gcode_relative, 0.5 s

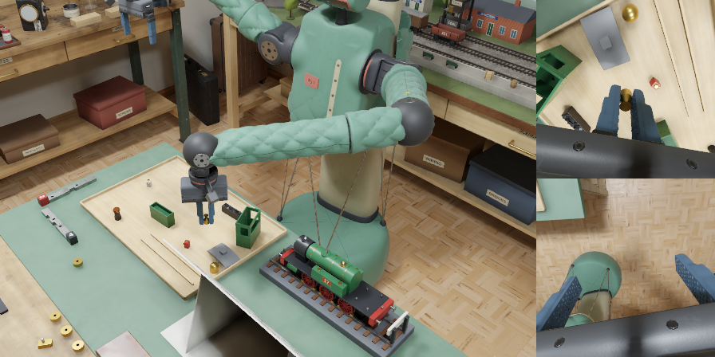R 558 -449 330, 0 0 -100, 0 -100 0, 110. L 908 143 108, 0 -1 -100, 70 -72 1, 14. Base. Camera 1678 925 1047, -64 -49 -60, -61 79 1

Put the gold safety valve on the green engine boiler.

T1 G91 G1 X0.0 Y-0.4 Z-0.2
T2 G91 G1 X-15.3 Y121.6 Z39.0 A0.0 B0.2 C26.0 S0.1
